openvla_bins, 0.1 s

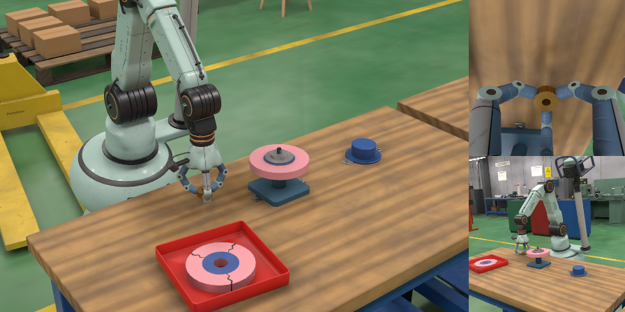R -74 96 1719, 2 88 48, -18 -47 86, 32, tips 0 -25 132, 20 11 132, -21 11 132. Base. Camera 1786, -2 -88 -48

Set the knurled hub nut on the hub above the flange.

128 112 119 128 121 124 29 128 128 128 127 128 127 128 128 128 128 128 128
